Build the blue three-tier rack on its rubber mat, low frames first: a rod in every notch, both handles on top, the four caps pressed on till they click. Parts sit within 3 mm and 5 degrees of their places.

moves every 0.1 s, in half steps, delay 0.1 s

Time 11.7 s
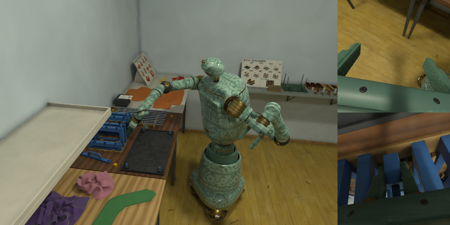C527 R430733630448585508484499401024e497668683 L604685528442578477481515597110e672700567

R537404498
R534398499
R529394502
R532398508
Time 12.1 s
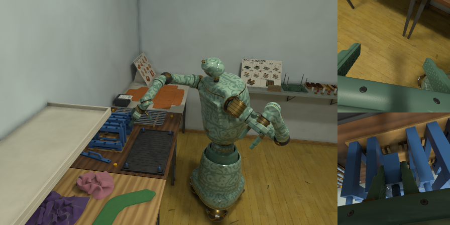C527 R438713630447585508484499401024e498652688 L604685528442578477481515597110e672700567

R540404510
R555420513
R570438519
R586460523
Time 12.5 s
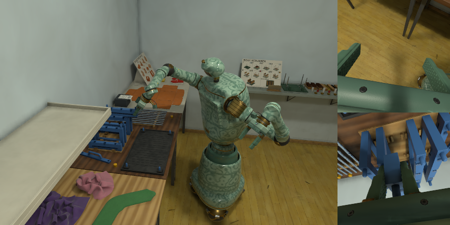C527 R447695632447585508484499401024e501638693 L604685528442578477481515597110e672700567

R599478525
R606492526
R606502526
R604510527
